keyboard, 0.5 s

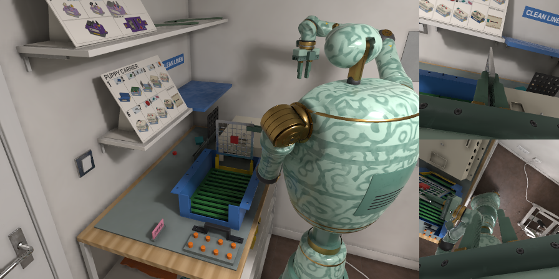R 423 329 1296, -1 100 -1, 93 1 37, 29. L 181 558 1225, -94 3 34, 34 1 94, 6. Base. Camera 1728, -1 45 89, 100 1 0

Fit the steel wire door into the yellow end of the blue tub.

L> f6 w8 q1 l1 x6
